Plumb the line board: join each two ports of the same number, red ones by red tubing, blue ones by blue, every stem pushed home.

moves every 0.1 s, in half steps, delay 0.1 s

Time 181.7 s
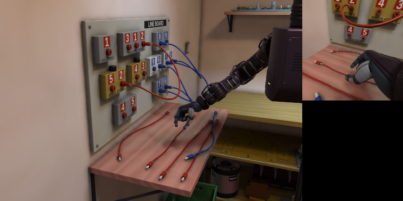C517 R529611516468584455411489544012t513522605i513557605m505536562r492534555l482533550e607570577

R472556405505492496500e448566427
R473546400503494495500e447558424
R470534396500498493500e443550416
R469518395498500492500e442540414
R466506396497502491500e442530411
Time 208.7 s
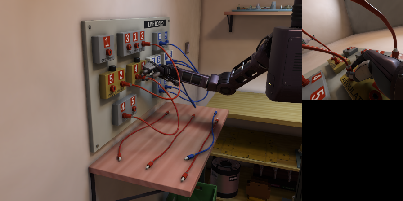C517 R491565549424539448490414450002t515529604i513550605m506538553r491536547l482535543e586577564

R497500498497506493500t499514495i502486495
R502498494494510487500t500501500i500499500
R503498495495508489500t500498500i500502500
Rt501497500i500503500
R507500493
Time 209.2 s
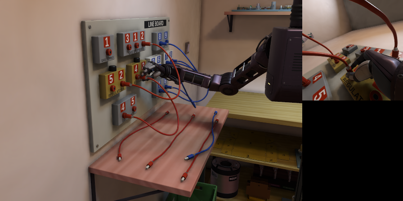C517 R491565549424542451483413453005t514527605i513552605m506538553r491536547l482535543e589577566

R515500488
R522500486e525502509
R524500485t500499500i500499500m500499503r500499502l500499502e526502508
R518500488t499499500i499500500m500499506l501498503
Rt498499500r500498505l500498505
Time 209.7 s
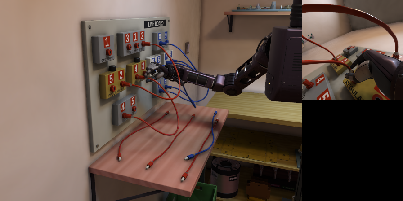C517 R495566547424542451482413453007t515525605i513553605m506537554r491536548l482535544e594578567

Rm500500503r500500504l500499502
Rm499500502r500500503l500500502
Rt499506500i500495500m499500504r500499504l501500503
hold
R500500500t500506500i501495500
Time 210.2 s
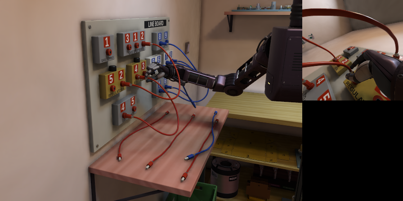C517 R496566546424542451482413453005t513527605i513552605m505536561r491534554l482533549e595578567

Rt500506500i501495500l500500501
R499498497t500505500i501495500
R499498497t500506500i500495500
R497500498t500507499i501494499
R488502504t500509499i501493499
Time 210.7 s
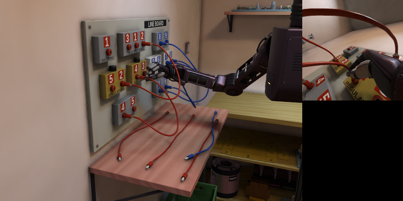C517 R496565547424542451483413453000t513531606i513547606m505537562r491534556l482533550e594578567

R477504509t500510497i501493498
R471506512t501520493i503483493m500500498r500500498l500500498
R468508512t501532487i505472486m500500497l501500498
R469508511t502536484i506470483r500500497
R471510512i506472484m500500497l501501498
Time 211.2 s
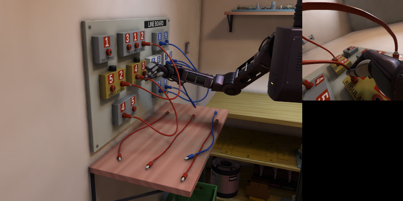C517 R494565547424541449484413453000t515535606i514543605m505537560r492534554l482533548e590578566

Rr500500498
Rm501500497r500500498l500500498
Ri506468483r500500498l500500498
Rm500500497r500500498
Rr500500498l500500498
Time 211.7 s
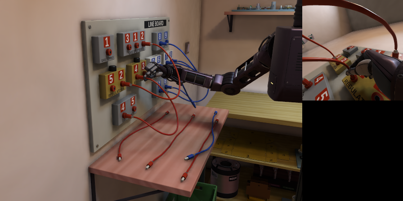C517 R493566548424541450484413453000t516533606i514546606m506537556r492533551l482533545e589577565

R484506502m500500498r500500498
R494504498m500500498r500501498l500501498
R499502494m500501498
R506500492r500501499
R506500492r500501499l500501499
hold
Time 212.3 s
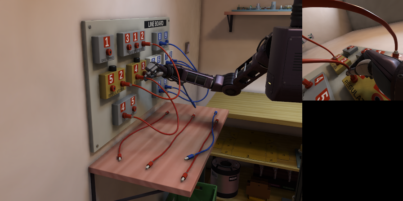C517 R494565547424542451483413454000t515533606i513546606m505537553r492534548l482534543e592578566

Rr500501499
hold
Rr500501499
R502498497
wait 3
Rt501534484i506469483
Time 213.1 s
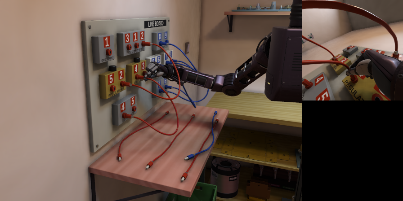C517 R494565547424542451482413454000t515533606i513546606m505538553r492536547l482535542e593578566

Rt499520493i503482493m500500502r500499501l500500501
R503500495t498492500i500509501m500500505r500499503l501498504
Rt497470499i499530500m500499509r500498507l501498506
Rt497466497i498535498m500499507r500499505
Rm500500502l500499503
Rt499488498i499511498m500500502r500500502
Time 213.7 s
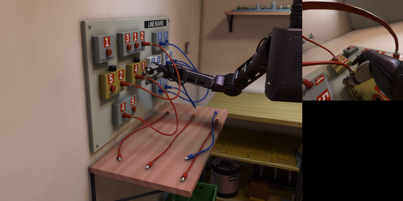C517 R494566547424542451483413453036t513506606i513574606m505537561r492534553l482533548e593578566

Rt500497500i500502500l500500502
R503498499
R512492508501500498500i500499500r500500502
R523486515500502493500i500499500
R540496519500506478500
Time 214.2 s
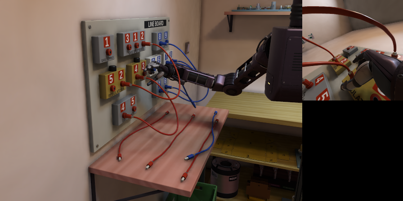C517 R496565548424543451482414453045t513500605i512579605m505537563r492534555l482533550e594578567

R549516516499510461500
R548546510498516448500
R538572504497522443500e564446548
R527588499497524443500e544442541
R517594497497528443500
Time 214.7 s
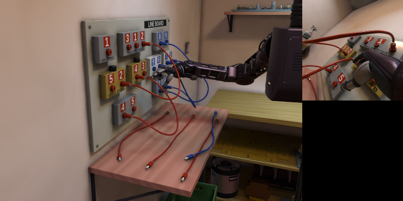C517 R507576552440569459444428460045t513500605i512579605m505537563r492534556l482533550e609569578

R496592495493532445500
R479588496491538448500
R470586506489540452500
R471584519488542453500
R475586527483544457500
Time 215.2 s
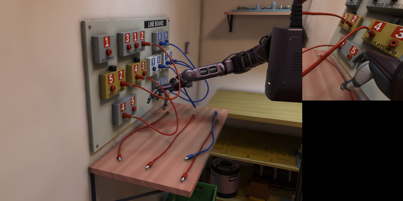C517 R504600553466588467409460487045t513500605i512579605m505537563r492534556l482533550e605557583

R477584531479548460500
R481582528476546465500
R485576523474544471500
R490562515476536479500
R493546510479528484500
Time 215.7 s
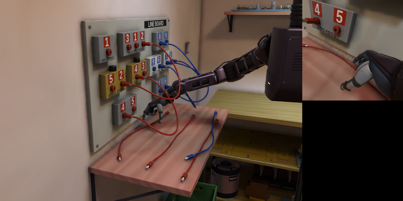C517 R499621560480589458405493529045t513500605i512579605m505537563r492534556l482533550e595565577

R499526504488516492500
R500508500
hold
hold
hold
hold
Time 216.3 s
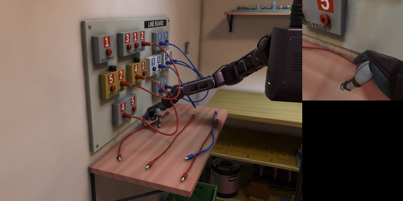C517 R499626561481587454408500539045t513500605i512579605m505537563r492534556l482533550e593568574

hold
R501496498
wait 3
R490502501
R481506504
R475510505
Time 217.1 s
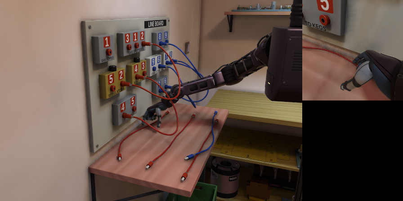C517 R498625562480587454408500539045t513500605i512579605m505537563r492534556l482533550e593568574

R476512503
R478514504
R481516504
R487518501
R494518498
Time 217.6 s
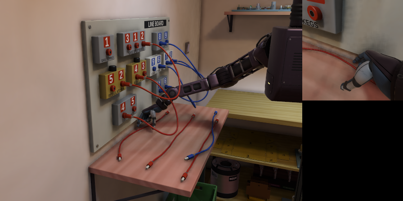C517 R492629563481586454408500538045t513500605i512578605m505537563r492534556l482533550e586570569

R509514494
R525506483499500497500i500502500
R544498477499500494500
R552494472497500491500
R553494470495500489500i500498500
